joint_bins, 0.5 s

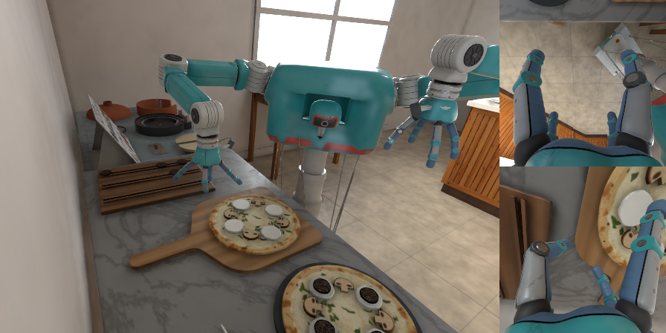R joints 76 71 -80 106 92 -77 38, 449 -316 944, 0 0 -100, 97 23 0, 50, tips 0 -32 124, 96 0 109, 0 31 123, -96 0 108. L joints 98 63 -71 103 -70 97 -27, 435 216 1137, 0 0 -100, 0 -100 0, 126, tips 0 73 123, 73 0 123, 0 -73 123, -73 0 123. Torso joints 468. Base. Camera 1115 -53 1375, -87 -18 -46, -23 97 6

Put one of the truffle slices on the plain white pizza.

100 202 131 165 131 149 65 100 128 128 128 128 128 128 128 128 128 128 128 128 128 128 128 128 128 128 128 255 128 128 128 128 128 128 128 128 128 128 128 128 128 128 128 128
